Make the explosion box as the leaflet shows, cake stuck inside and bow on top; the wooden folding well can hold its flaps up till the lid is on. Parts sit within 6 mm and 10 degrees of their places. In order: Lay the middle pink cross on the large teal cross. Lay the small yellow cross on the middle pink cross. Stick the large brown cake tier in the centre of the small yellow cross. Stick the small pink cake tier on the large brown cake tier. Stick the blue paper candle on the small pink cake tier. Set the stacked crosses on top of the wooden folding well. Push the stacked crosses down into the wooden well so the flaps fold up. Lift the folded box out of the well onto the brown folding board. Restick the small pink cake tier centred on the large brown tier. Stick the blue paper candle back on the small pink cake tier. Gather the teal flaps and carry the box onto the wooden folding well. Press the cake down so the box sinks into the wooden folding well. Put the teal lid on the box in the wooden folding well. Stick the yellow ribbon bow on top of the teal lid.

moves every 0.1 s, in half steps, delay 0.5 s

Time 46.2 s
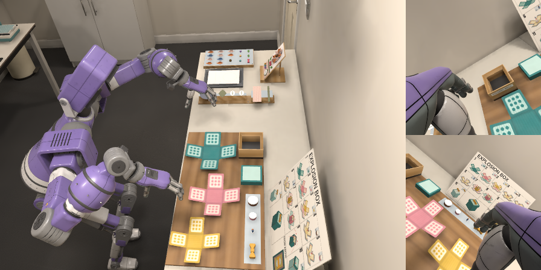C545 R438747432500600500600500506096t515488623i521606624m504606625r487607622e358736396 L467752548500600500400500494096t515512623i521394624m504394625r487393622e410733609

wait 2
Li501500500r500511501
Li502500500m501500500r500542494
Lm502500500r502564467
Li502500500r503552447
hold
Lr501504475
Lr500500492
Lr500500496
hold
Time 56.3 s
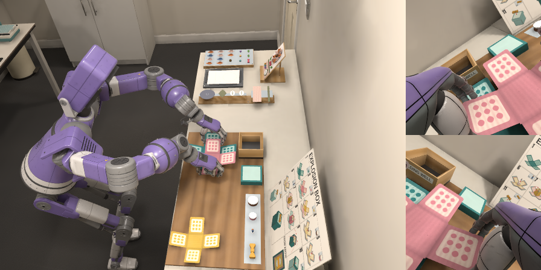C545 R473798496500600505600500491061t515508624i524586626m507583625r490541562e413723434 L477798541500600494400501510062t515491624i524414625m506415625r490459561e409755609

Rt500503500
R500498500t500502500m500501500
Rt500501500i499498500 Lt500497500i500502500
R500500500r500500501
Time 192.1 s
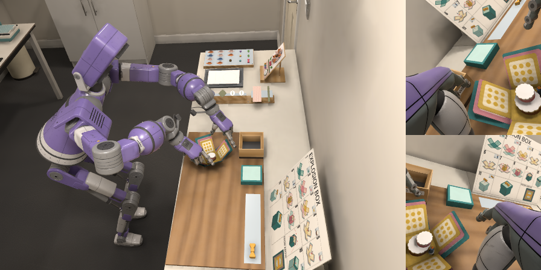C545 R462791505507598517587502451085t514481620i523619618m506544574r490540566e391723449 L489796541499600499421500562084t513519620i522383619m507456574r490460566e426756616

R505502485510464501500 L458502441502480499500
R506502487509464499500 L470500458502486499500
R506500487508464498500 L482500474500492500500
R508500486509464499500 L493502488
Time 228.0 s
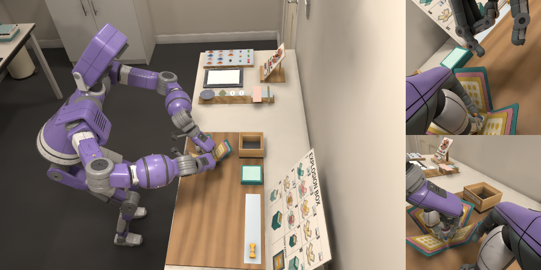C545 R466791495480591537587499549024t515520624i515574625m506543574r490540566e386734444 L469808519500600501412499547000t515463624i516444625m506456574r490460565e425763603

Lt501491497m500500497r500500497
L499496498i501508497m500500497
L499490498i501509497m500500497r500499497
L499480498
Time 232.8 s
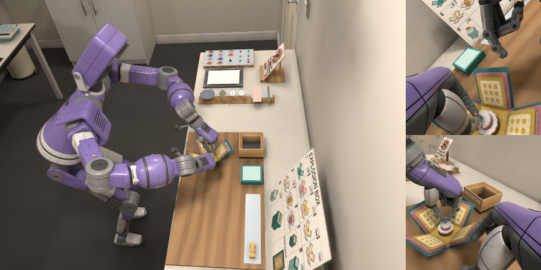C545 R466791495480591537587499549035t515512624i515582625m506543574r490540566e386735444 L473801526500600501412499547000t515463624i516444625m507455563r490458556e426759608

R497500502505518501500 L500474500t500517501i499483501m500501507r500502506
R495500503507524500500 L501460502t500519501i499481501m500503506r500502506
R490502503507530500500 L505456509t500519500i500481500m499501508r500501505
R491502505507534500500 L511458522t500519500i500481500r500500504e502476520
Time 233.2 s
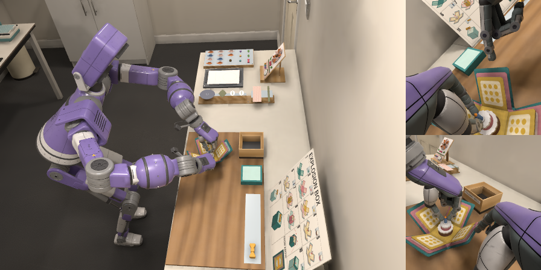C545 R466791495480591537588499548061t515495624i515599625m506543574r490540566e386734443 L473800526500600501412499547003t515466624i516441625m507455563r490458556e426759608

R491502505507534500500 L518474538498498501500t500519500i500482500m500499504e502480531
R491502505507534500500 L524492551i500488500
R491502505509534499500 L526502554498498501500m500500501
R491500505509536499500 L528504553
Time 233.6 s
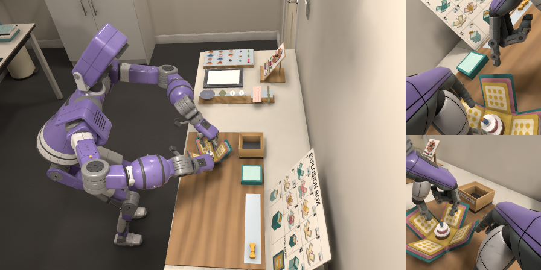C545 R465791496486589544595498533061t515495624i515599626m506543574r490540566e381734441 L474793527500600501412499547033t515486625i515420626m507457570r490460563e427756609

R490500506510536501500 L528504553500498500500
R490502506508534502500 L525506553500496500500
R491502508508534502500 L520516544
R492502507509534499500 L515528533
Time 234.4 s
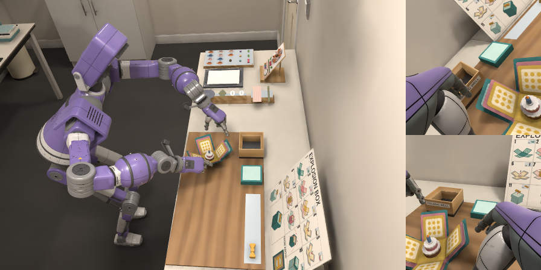C545 R462792499511583555598498482061t515495624i515599626m506543574r490540566e371733438 L483792547499600499410500544062t515505625i515402626m506456574r490460566e425755623

R498530501 L500516500
R498538501 L500506500498500501500
R500536500
R498530501
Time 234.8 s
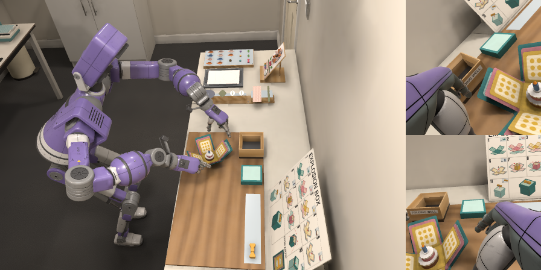C545 R461793500524579556592500460061t515495624i515599626m506543574r490540566e370736437 L485799549499600499410499544061t515505625i515402626m506456574r490460566e424759625

R500516500
R500506500
hold
hold
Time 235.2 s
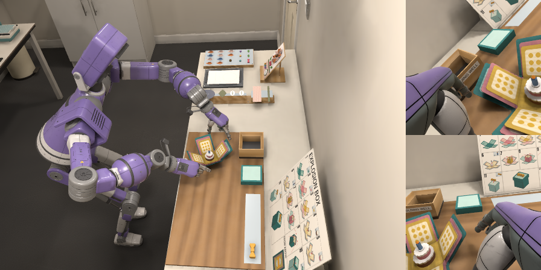C545 R461800500526579555590500457061t515495624i515599626m506543574r490540566e372737437 L485801549499600499410499544061t515505625i515402626m506456574r490460566e424760625

R503498505 L497498495
R507498512 L493498488
R510498517 L492498484e504492491
R511496519502502499500 L491500482
R510496520 L491498482
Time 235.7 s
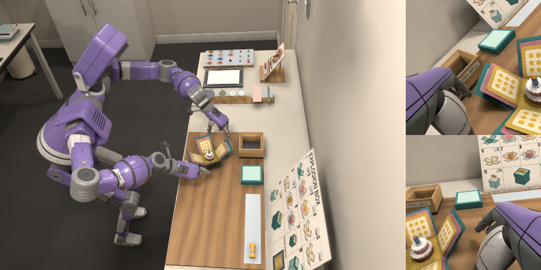C545 R461802500526579555590500457061t515495624i515599626m506543574r490540566e373738438 L485801549499600499410499544061t515505625i515402626m506456574r490460566e424760625

R508496521500500500500 L491498482
R509494518 L492494484
R508492514 L494494487
R504496507 L496496493
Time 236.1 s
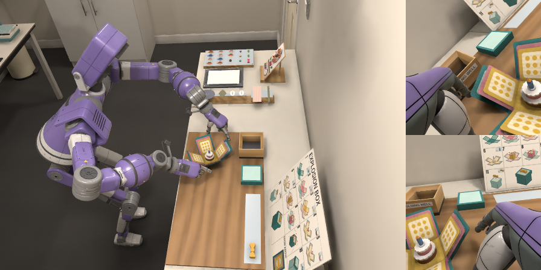C545 R462801503526579555590500457061t515495624i515599626m506543574r490540566e377737439 L483800547499600499410500544062t515505625i515402626m506456574r490460566e425759623

hold
hold
hold
R501498502t500506500i500495500 L499498498499500498500t500495500i500505500
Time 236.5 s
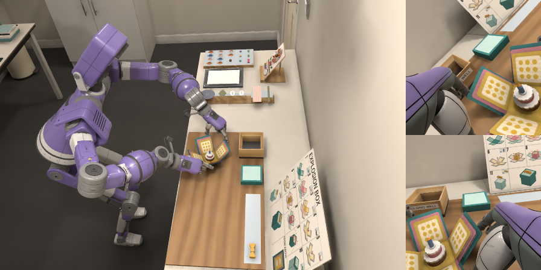C545 R464800507527579556590500457061t515495624i515599626m506543574r490540566e380736441 L482800543499600499410499544062t515505625i515402626m506456574r490460566e425759621

R501496502t500512500i500489500 L498496497t500490500i500511500
R502494503t500513500i500489500 L498494497498500497500t500489500i500511500
R502494503t500512500i500490500 L498492497500500496500t500490500i500510500
R502492503t500502500i500499500 L498494497500500496500t500490500i500503500
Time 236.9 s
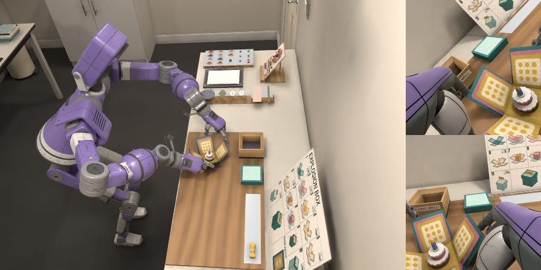C545 R465800507527579556590500457061t515495624i515599626m506543574r490540566e381736441 L481799543499600499410499544062t515505625i515402626m506456574r490460566e425759621

R501492502t500506500i500495500m500500499r500500499 L497494495498500497500t500498500i500503500
R501494502t501510500i501490500m500500497r500500497 L497496495498500497500t501494500i501508500m500500497r500500498
R502496503t501512499i501488499 L497496495498500497500t501491499i501512499r500500497
Rt501512499i501489499m500500497r500500497 Li501511499m500500497
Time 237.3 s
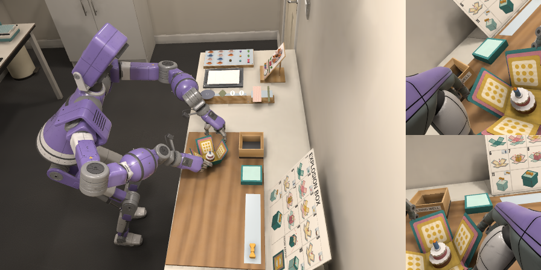C545 R465799508527579556590500457043t515507624i515587626m506543574r490540566e381735441 L481798542501600498410502544045t515494625i515413626m506456574r490460566e425759621

Rt500510499i500491499m500500497r500500497 Lt500488498i501511498m500500497r500500497
Rt500506500i500495500m500500497 Lt500493499i500507499m500500497r500500497
Rt500503500m500500497r500500497 Lt500496500i500504500m500500497
Rm500500497r500501498 Lt500504501i500494501m500500497r500499497
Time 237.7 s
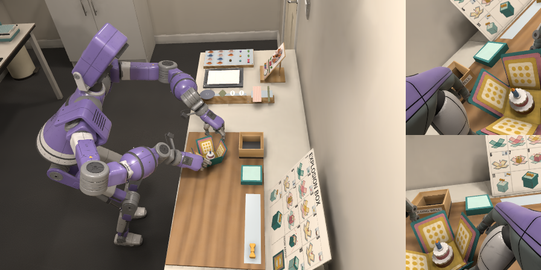C545 R465798508527579556590500457029t515516624i516578626m506543572r490540564e382735441 L480797541504600497410505544033t515487625i515421626m506456572r490460564e425759621

Rm500501499 Lt500506501i500492501r500499499
Rm500500501r500501501 Lt500506501i500492501m501500500r500499500
R501500502500498500500m500500503r500500502 L498500497500498500500t500504500m500500502r500500502
R505498504500494500500i499500500m500500503r500500503 L494498494500494500500t500503500i500497500m500500503r500500503
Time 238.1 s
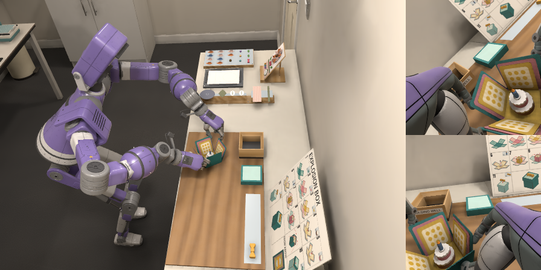C545 R465798509527579556590500457018t515524624i516571625m506543568r490540561e382735441 L480797541504600496410505544018t515477623i516431624m506456568r490460560e425759622

R509498504500492500500t500499500m500500503 L492498491500492500500t500496500i500507500m500500503r500501503
R509498504500492500500r500500502 L494498490500492500500m500500503
R508500505500492500500m500500502r500500502 L494500490500494500500r500500502
R509500507500492500500 L494500490500494500500m500500502
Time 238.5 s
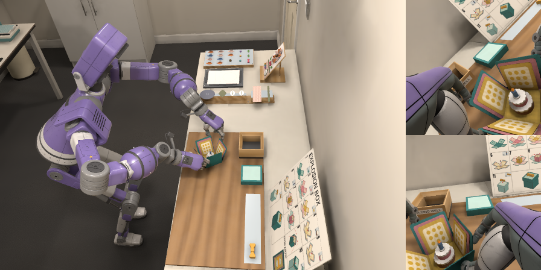C545 R465798509527579556590500457017t515525624i516571625m506544568r490541560e382734441 L480797540504600496410505543029t515483624i516423626m507456567r490459560e425759621

R507500508500494500500 L494500490501494502500r500500501
R507500508500496500500m500500501 L495498491501494502500
R504500507r500499501 L497498490m500500501
R502498508m500500501 L497498490r500500501
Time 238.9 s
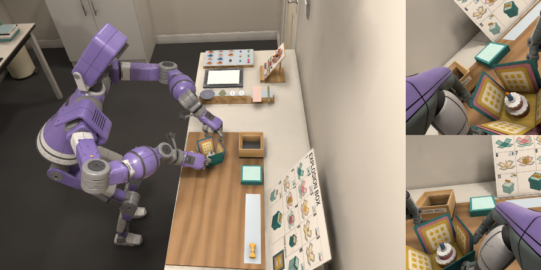C545 R467797510523579557593500462019t515524624i515571625m506543571r490541563e383733442 L479797539504600496408505538022t515480624i516429626m506456571r490459563e425760619

R502498508 L497498490i499500500
R502498508 L497498490
R502500508 L497500490
R501500506 L498500492
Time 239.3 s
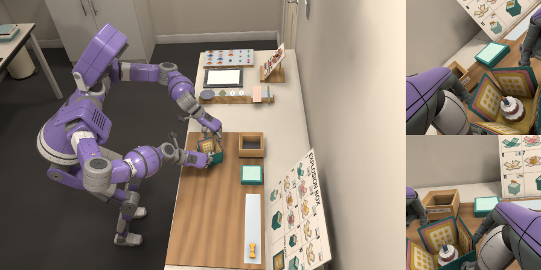C545 R468797511521579558594500466019t515524624i515571625m506543572r490541564e385733443 L478797537504600497406505535022t515479624i516429626m506457572r490459564e426759617

R502500503
hold
hold
L500498500
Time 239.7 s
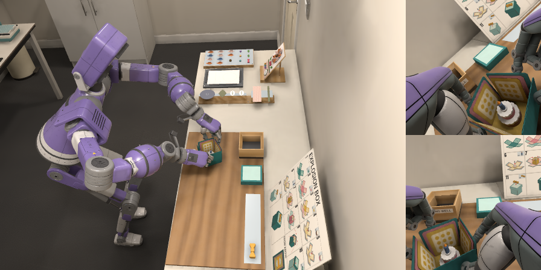C545 R469797513521579558594500466019t515524624i515571625m506543572r490540565e386732444 L477796535504600497406505535022t515479624i515429626m506457573r490459565e426759615

R498494501 L500494500
R498486501500502500500 L500486500499502498500
R498474501500506500500 L502474499499506498500
R497466502500508500500e491496496 L502464499502508499500e505472501
R498460504501508497500e491494496 L504458500502510499500
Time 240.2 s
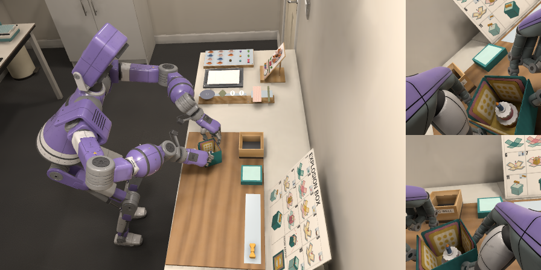C545 R469797513521579558594500466019t515524624i515571625m506543572r490540565e386732444 L477796534504600497406505535022t515479624i515429626m506457573r490459565e426759615

R501456509501510497500e498488501 L509456504499510498500
R507458519501514497500 L517458513499514498500
R512464528499516498500 L524462521501516497500
R518468534501518497500 L530468526501518497500
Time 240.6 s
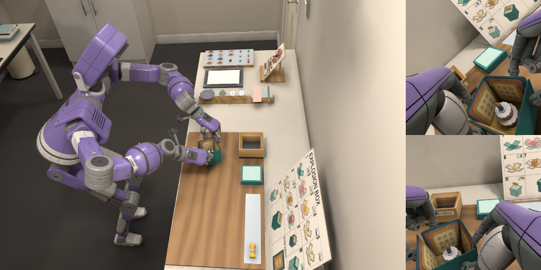C545 R469793513523579557593500463019t515524624i515571625m506543572r490540565e385731444 L477792534504600497407505537022t515479624i515428626m506457573r490459565e426756615

R521472539501518497500 L534472529499518498500
R525480541501518497500 L538478533499518498500
R528488542501518497500 L540488535501516497500
R529496544499516498500 L540494535501514497500
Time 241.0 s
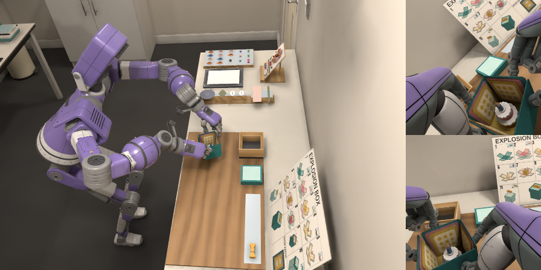C545 R469784516529578555589499455019t515524624i515571625m506543572r490540565e387728445 L480783536505600496411506546022t515479624i515428626m506457573r490459565e427752618

R529500544499514498500 L538498536501514497500
R525502538501514497500 L533500532499514498500
R520500533501512497500e535510535 L527500526499512498500
R514500524e524518521 L520500518
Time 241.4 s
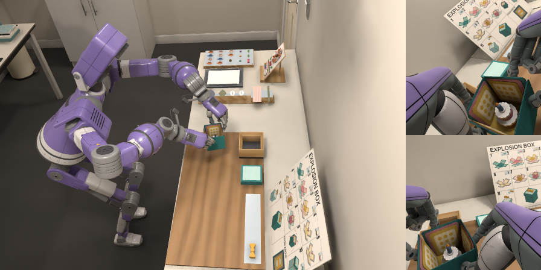C545 R474779524538577551583497444019t515523624i515572625m506543572r490540565e398724454 L487778542507600496418508557022t515479624i515428626m506457573r490459565e427750621

R511502514500504500500e515514514 L513500511502504499500
Re508506509 L505500504
R501500502 L501500502
hold
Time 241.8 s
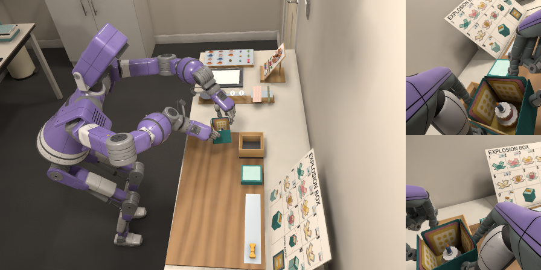C545 R480779532544577547576496435019t515523624i515572625m506543572r490540565e407723463 L495777549507600495425509565022t515479624i515428626m506457573r490459565e426750622

hold
B501500500
B509502497
B524505491
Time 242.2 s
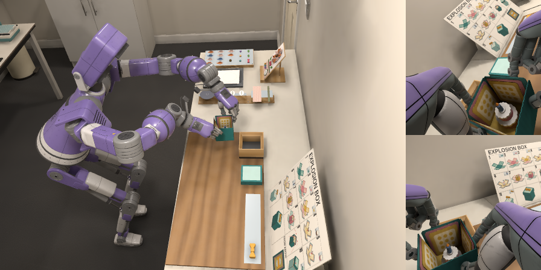C545 R482779535545577545574496433019t515523624i515572625m506543572r490540565e409725465 L498777551508600495427509567022t515479624i515428626m506457573r490459565e426749622

B539507485
B549509482
B553509481
B548509482
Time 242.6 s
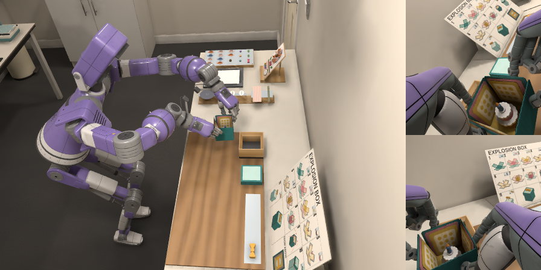C545 R483778535546576546574496433019t515523624i515572625m506543572r490540565e410725465 L498777551508600496427509567022t515479624i515428626m506457573r490459565e428749622

B537507486
B522504492
hold
hold
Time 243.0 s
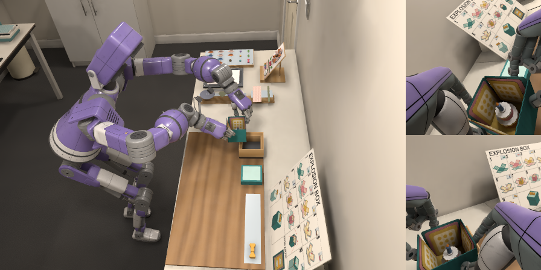C545 R501779530548577543571496429019t515523624i515572625m506543572r490540565e425725464 L518778546508600495430509571022t515479624i515428626m506457573r490459565e450749620

hold
hold
hold
hold
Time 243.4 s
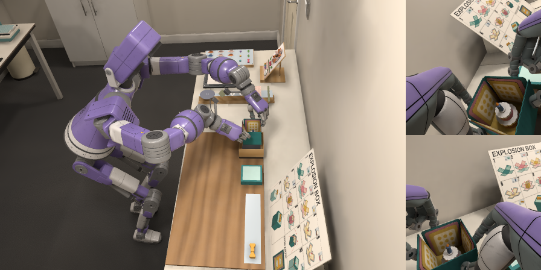C545 R512779527549577542569496427019t515523624i515572625m506543572r490540565e433725464 L529778542507600495432508573022t515479624i515428626m506457573r490459565e463749619

hold
R500508500 L500508500
R502516499e502520496 L502516499
R502520499e502530492 L502522499
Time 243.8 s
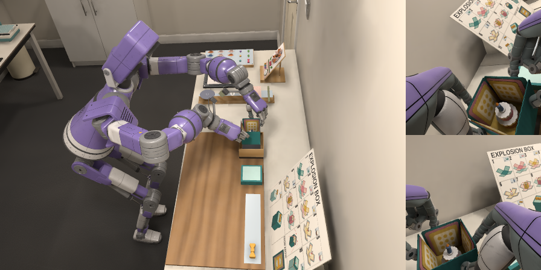C545 R511779527549577542569496428019t515523624i515572625m506543572r490540565e432725464 L527778543507600495432509573022t515479624i515428626m506457573r490459565e462749619

R501522497e502526496 L501520497
R501522497e503520498 L501520497
R502520499e502516499 L499520498
R502506499 L502506499
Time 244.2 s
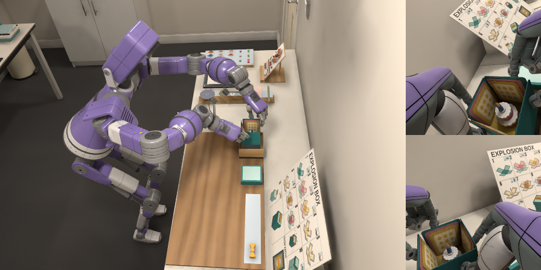C545 R511780527549577542569496428019t515523624i515572625m506543572r490540565e433726464 L528779543507600495432509573022t515479624i515428626m506457573r490459565e462750619

hold
hold
R500500500
Ri500501500 Lt500501500
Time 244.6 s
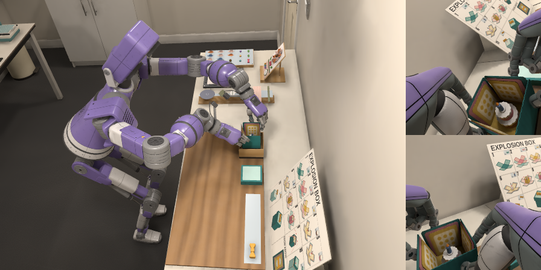C545 R511784527549576542569496427019t515523624i515572625m506543572r490540565e433731463 L528783542508600495432509573022t515479624i515428626m506457573r490459565e462752619

R499500498499502503500t500493502i500507502m500500501 L504500502501502502500t500507501i500494501m500500501
R495498496t500480502i500519502r500500501 L507500503t500518501i500481501r500500501
R495498496499504505500t501475501i500525500m500500502 L508500502500504504500t500524500i500474500m500500501
R494500494499504505500t501476498i500520498 L508500502500504504500t501520499i501478499m500500501
R495498496499504505500t501486498 L509500504502504503500i501489498
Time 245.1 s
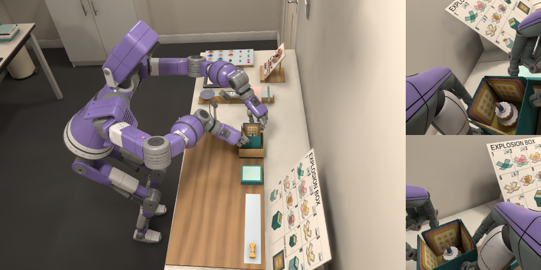C545 R511785527549577542569496428019t515523624i515572625m506543572r490540565e433731463 L528784542507600495432509573022t515479624i515428626m506457573r490459565e462753619

R494498494499504505500t500494499 L508502505502504503500
R495498496498504504500 L509502507502504503500t500498500i500501500
R493500497499504505500 L510504505502504503500t500492502i500503501m500500498r500500498
R493502497499502505500 L509504504502502503500t500487502i500507501m500500497r500500497
